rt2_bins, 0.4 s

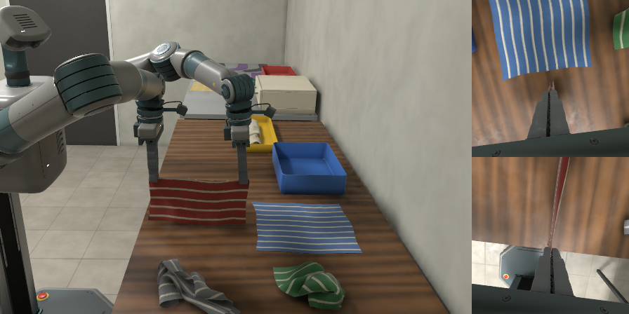R 447 -121 151, 0 0 -100, -1 -100 0, 2. L 699 -124 151, 9 0 -100, -1 -100 0, 2. Base. Camera 654 -1266 676, 2 93 -37, 100 -1 2

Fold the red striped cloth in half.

0 128 128 128 128 128 128 255 128 128 128 128 128 128 255 128 128 128
